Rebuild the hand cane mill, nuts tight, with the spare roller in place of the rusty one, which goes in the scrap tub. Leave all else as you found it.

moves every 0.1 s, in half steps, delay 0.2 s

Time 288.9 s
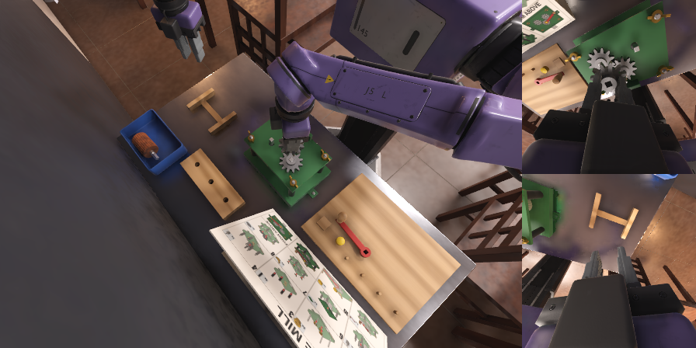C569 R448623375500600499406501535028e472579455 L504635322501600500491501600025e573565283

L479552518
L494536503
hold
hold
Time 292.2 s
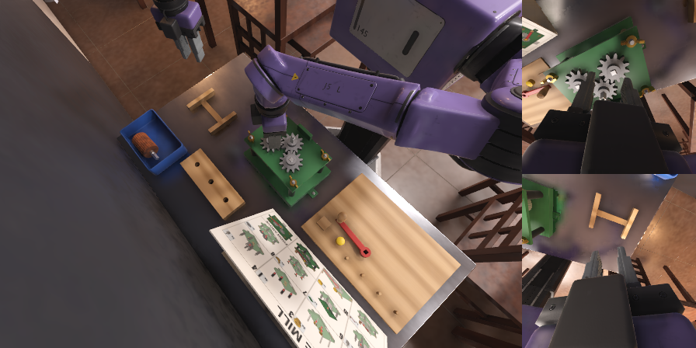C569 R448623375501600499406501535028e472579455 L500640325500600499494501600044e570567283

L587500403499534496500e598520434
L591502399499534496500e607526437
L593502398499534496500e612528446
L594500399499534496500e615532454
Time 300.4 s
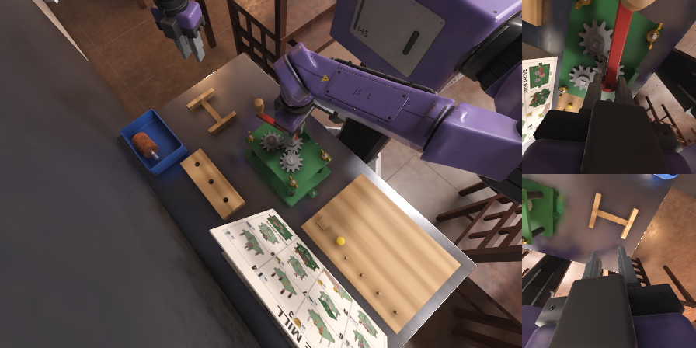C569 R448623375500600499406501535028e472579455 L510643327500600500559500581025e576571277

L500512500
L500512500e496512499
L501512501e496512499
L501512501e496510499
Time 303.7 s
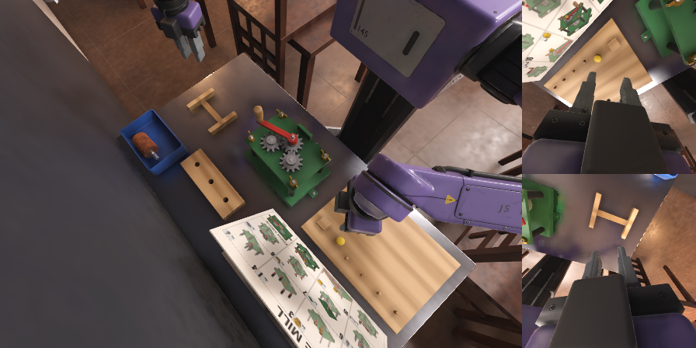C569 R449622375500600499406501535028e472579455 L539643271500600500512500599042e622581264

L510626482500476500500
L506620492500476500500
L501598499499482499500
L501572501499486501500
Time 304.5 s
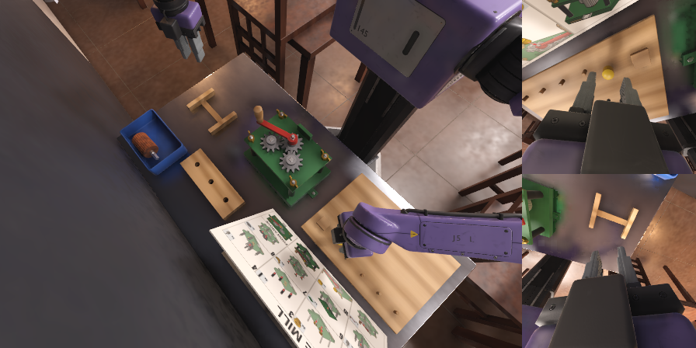C569 R448623375500600499406501535028e472579455 L542673266500600500492500600042e621590262

hold
L500510500
L500520500
L500530500
L500534500e492514497
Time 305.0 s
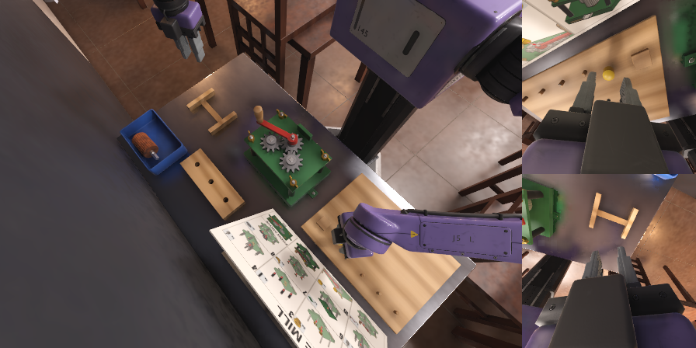C569 R448623375500600499406501535028e472579455 L542674266500600500491500600042e620590262

L500534500e492518497
L501530501
L501520501
L500510500500500500500
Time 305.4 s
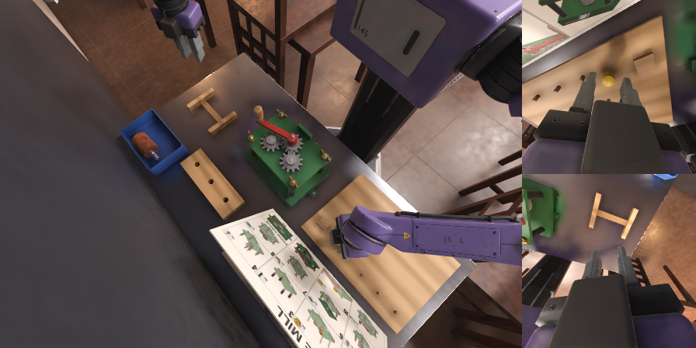C569 R448622375500600499406501535028e472579455 L542680266500600500491500600042e619593261

hold
L500500500
hold
hold
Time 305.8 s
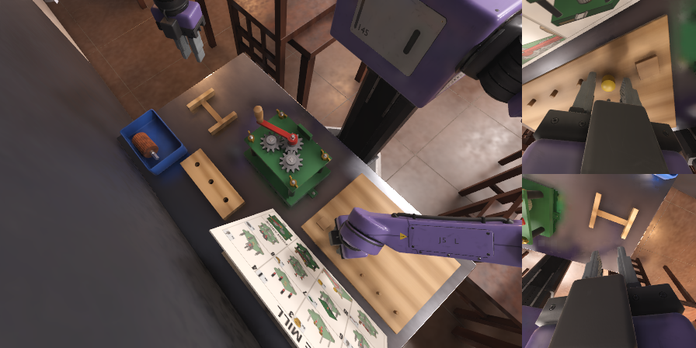C569 R448623375500600499406501535028e472579455 L542682266500600500491500600042e619593261

L500500500500500500460
L500500500500500500460
L500500500500500500476
hold
hold
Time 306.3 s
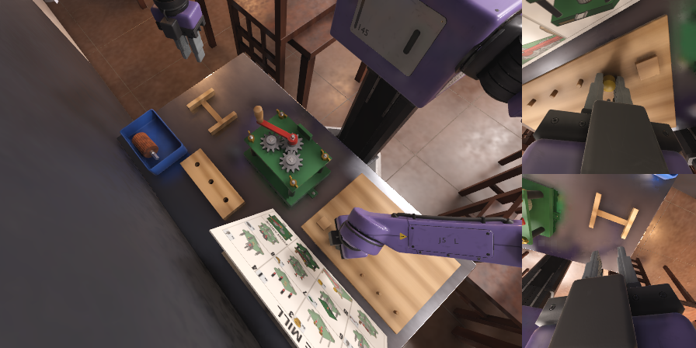C569 R448623375500600499406501535028e472579455 L542682266500600500491500600021e619593261

hold
L500490500
L500474500
L500448500
L500418500
L500394500
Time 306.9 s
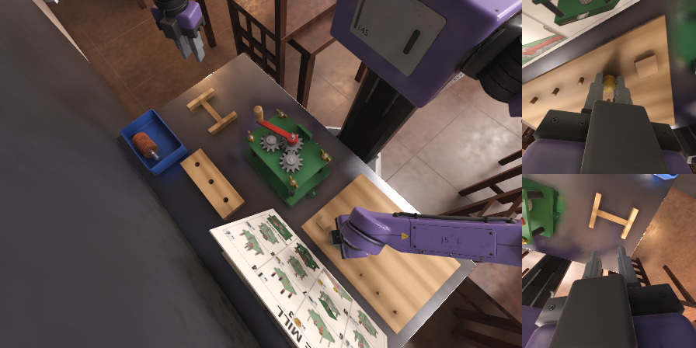C569 R448623375500600499406501535028e472579455 L542678266500600500491500600021e620592262

L500378503
L496372510e514466509
L490370521e503464509
L480378539
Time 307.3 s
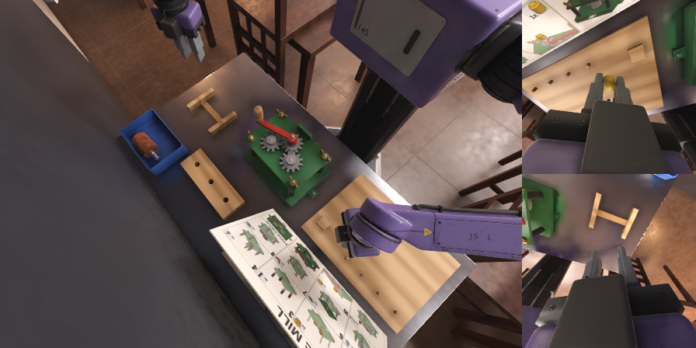C569 R448623375500600499406501535028e472579455 L542658267499600500491500600021e624586263

L467392561
L457414582
L447438600
L443460610e419450515
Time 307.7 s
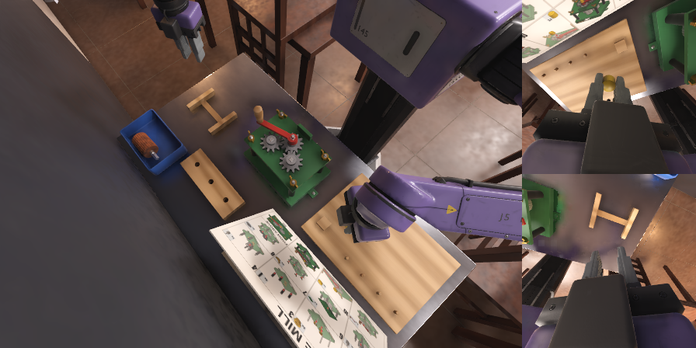C569 R449622375500600499406501535028e472579455 L537639275500600500491500600021e620578265

L440480615e411458518
L440492618e406464522
L438500620e402464529
L437500621e401468536
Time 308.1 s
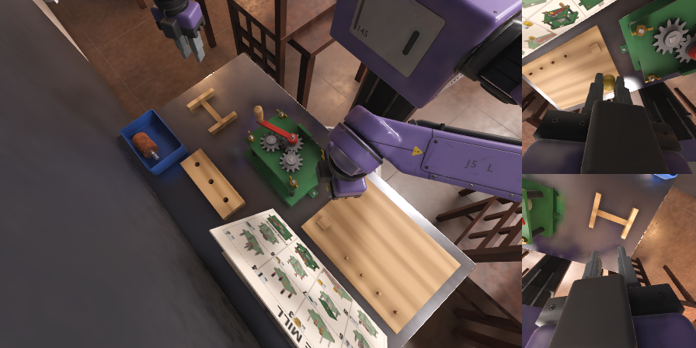C569 R448623375500600499406501535028e472579455 L527634295501600499491501600021e605569268

L437500621e399472543
L438504617e401478547
L443510610e406484550
L454522587e422496543
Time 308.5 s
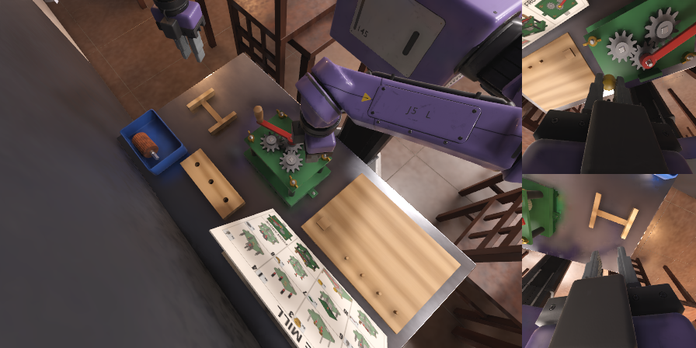C569 R448623375500600499406501535028e472579455 L516634315501600500491500600021e588564275

L470532558e447506526
L486534528e470512510
hold
L500510500
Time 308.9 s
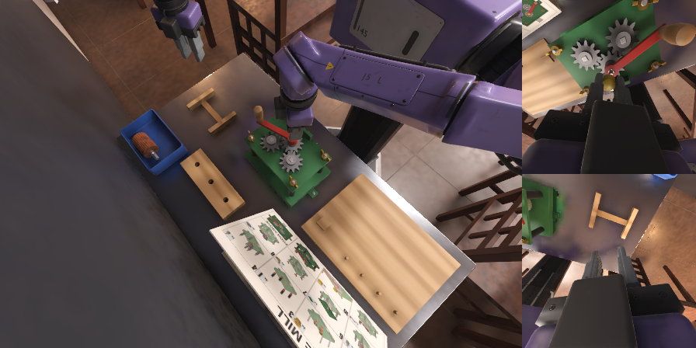C569 R448623375500600499406501535028e472579455 L510639327501600500492500600021e577564281

hold
hold
hold
L499500499501500493500
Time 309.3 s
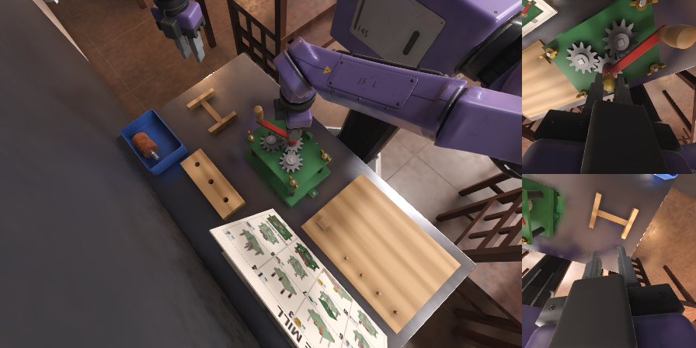C569 R448623375500600499406501535028e472579455 L510640327500600500491500600021e577564280

L499500499504500482500
L497504500506500477500
L497506500
L499510501
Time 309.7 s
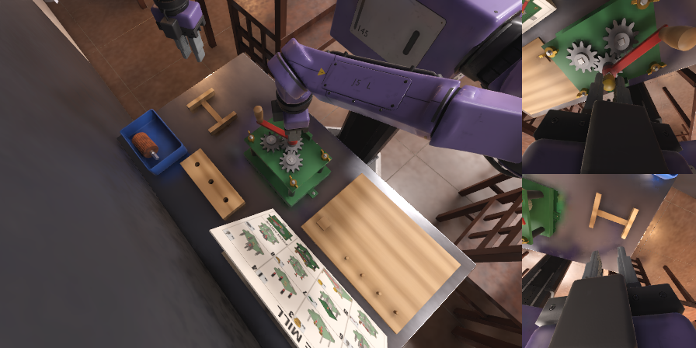C569 R448623375500600499406501535028e472579455 L510640327508600502491498600021e574565282

L501512501
L503512500
L503514500
L500518500
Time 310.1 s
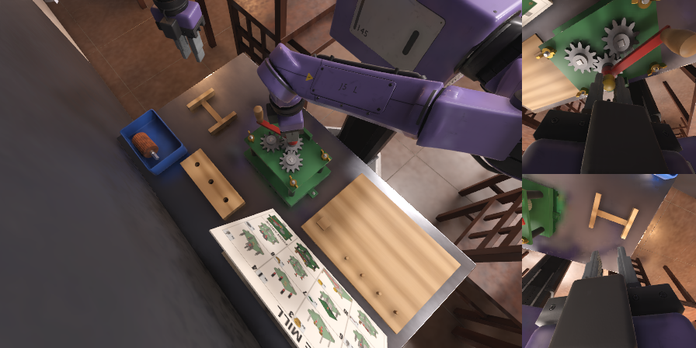C569 R448622375500600499406501535028e472579455 L510641327511599503491498600021e573565283

L499514499
L500512500
L500514500
L500516500
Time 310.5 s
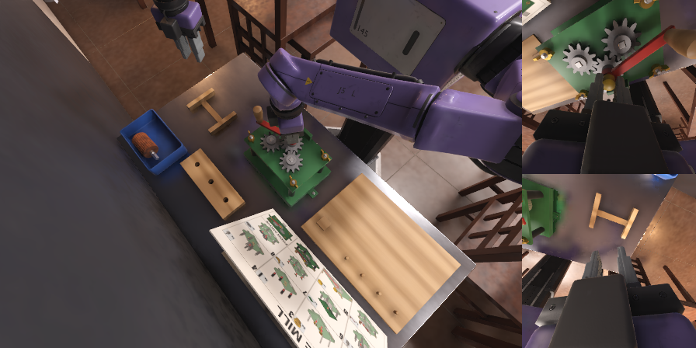C569 R448623375500600499406501535028e472579455 L510643327511599503491498600021e572566282

hold
hold
hold
L497502500500500500500
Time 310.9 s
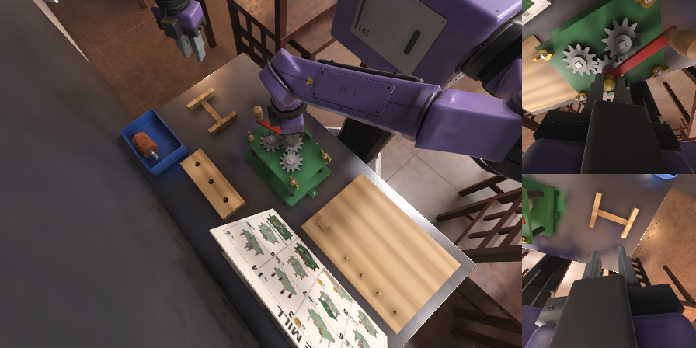C569 R449622375500600499406501535028e472579455 L510644327510599503491498600021e572566282

hold
hold
L499502499
hold
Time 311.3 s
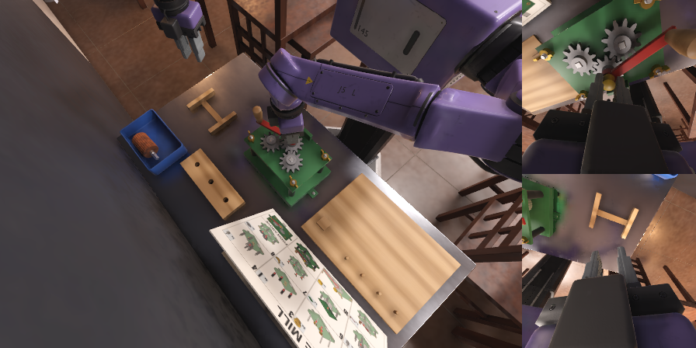C569 R448623375500600499406501535028e472579455 L510644327510599502491499600021e572566283

L500500500
hold
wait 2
R500500500500500500540 L500500500500500500540
R500500500500500500540 L500500500500500500540
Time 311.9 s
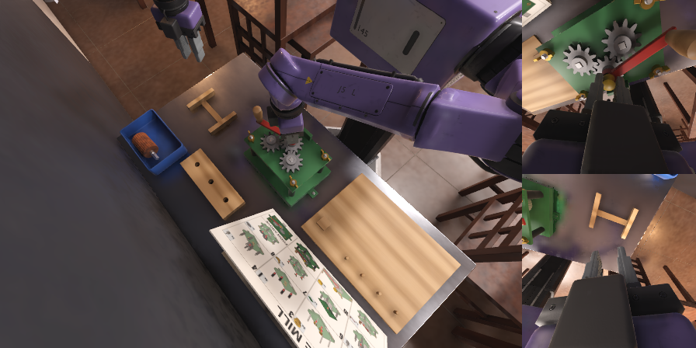C569 R448623375500600499406501535028e472579455 L510644327510599502491499600021e572566283

R500500500500500500540 L500500500500500500540
R500500500500500500526 L500500500500500500538
hold
hold
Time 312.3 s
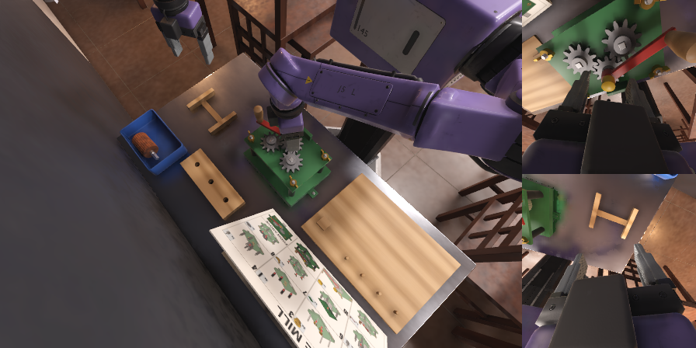C569 R448623375500600499406501535092e472579455 L510644327510599502491499600080e572566283

L500498500
L501490501501500499500
L501476501
L503446500
L509420492e527470502
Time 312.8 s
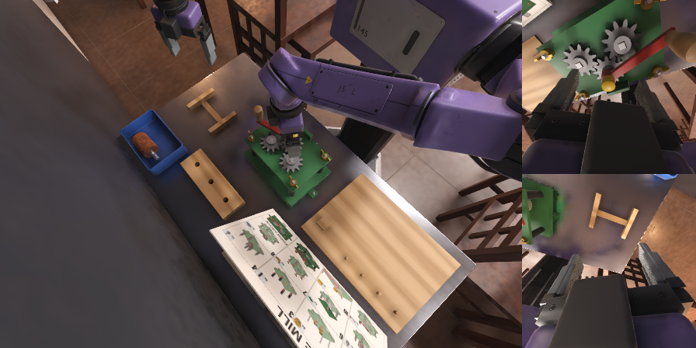C569 R448623375500600499406501535094e472579455 L510643327511599502491499600094e572565283

L524410473
L544418451
L564442428
L578464414e601498454
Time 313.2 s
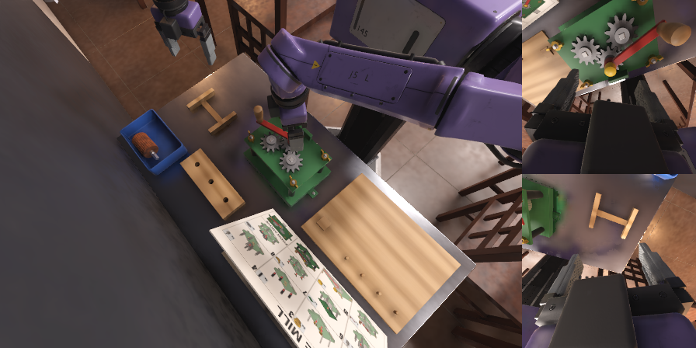C569 R448623375501600499406501535094e472579455 L512630325511599503491498600094e580559282

L584478409e606512451
L586484407e606522454
L581486412
L576490420
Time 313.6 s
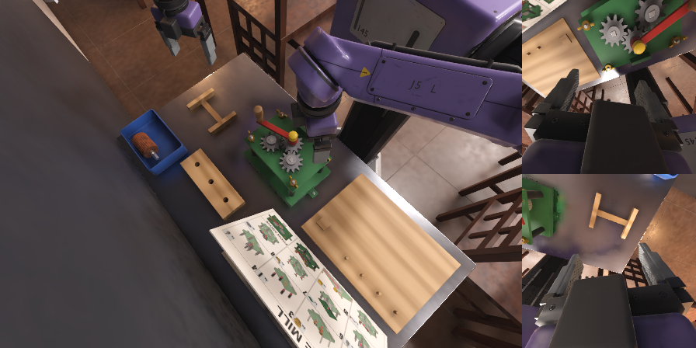C569 R448623375501600499406501535094e472579455 L525623310510599503491498600094e597560274

L560492435
L543494452
L524498473
hold
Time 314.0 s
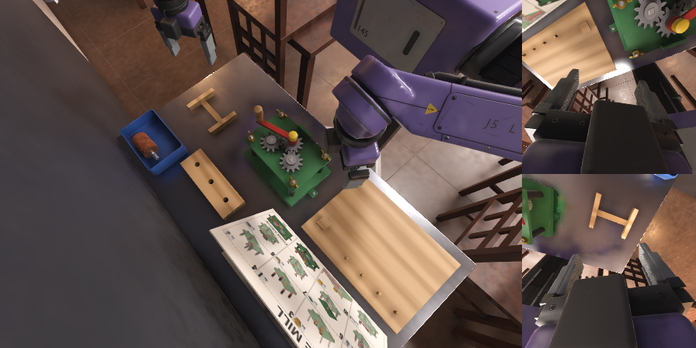C569 R448622375500600499406501535094e472579455 L536621297510599503491498600094e612564270

hold
hold
hold
hold
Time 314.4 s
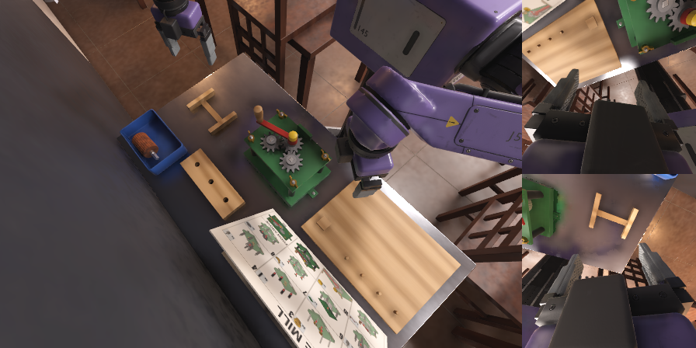C569 R448623375500600499406501535094e472579455 L538621295511599503491498600094e613564270

hold
hold
R501500499
hold
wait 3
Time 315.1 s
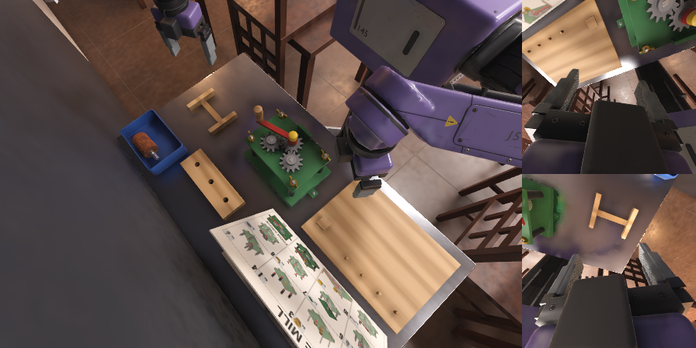C569 R448623375500600499406501535094e472579455 L538621295511599502491498600094e613564270

hold
hold
hold
hold
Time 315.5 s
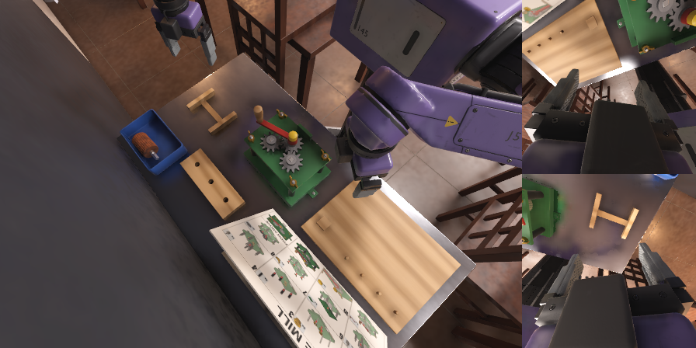C569 R449623375500600499406501535094e472579455 L538621295511599502491498600094e613564270

hold
hold
hold
hold
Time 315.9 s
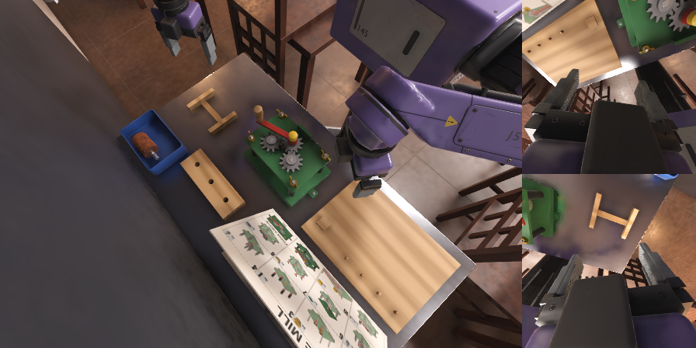C569 R449623375500600499406501535094e472579455 L538621295511599502491498600094e613564270

done
